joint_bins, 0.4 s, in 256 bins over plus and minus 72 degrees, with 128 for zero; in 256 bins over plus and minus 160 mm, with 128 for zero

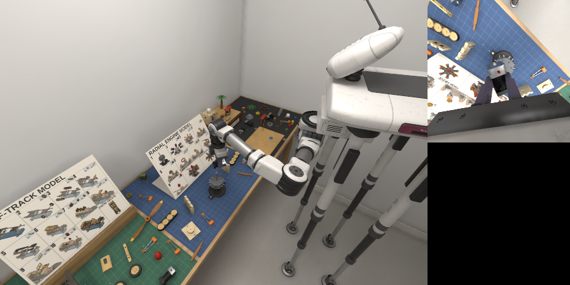R joints -85 98 79 113 77 97 113, 635 202 199, 0 -1 -100, -60 80 -1, 27. Torso joints 631. Base. Camera 365 892 965, 30 -70 -65, -93 -36 -3

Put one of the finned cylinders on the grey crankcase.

133 137 136 139 130 136 114 51 128 128 128 128
